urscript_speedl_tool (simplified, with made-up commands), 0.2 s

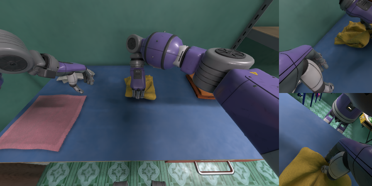R 5 359 309, 0 100 8, 1 8 -100, 0, tips 17 46 121, 20 60 125, 3 56 124, -12 53 122. L -235 286 291, 0 100 1, -34 1 -94, 40, tips 15 -20 124, 21 -74 126, 4 -74 126, -13 -74 122. Base. Head 0 49. Camera 1180, 0 75 66, 100 0 0

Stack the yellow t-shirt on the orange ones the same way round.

right: speedl(in_tool([0.001, -0.018, -0.092, -0.05, 0.00, 0.00]), a=5)
right: rq_move(255)
right: set_thumb([0.000, 0.000, 0.000])
right: set_index([0.000, 0.000, 0.000])
right: set_middle([0.000, 0.000, 0.000])
right: set_ring([0.000, 0.000, 0.000])
left: speedl(in_tool([0.000, 0.000, 0.000, 0.00, 0.00, 0.00]), a=5)
left: rq_move(149)
left: set_thumb([0.000, 0.000, 0.000])
left: set_index([0.000, 0.000, 0.000])
left: set_middle([0.000, 0.000, 0.000])
left: set_ring([0.000, 0.000, 0.000])
set_base([0.000, 0.000, 0.00])
set_head([0.00, 0.00])
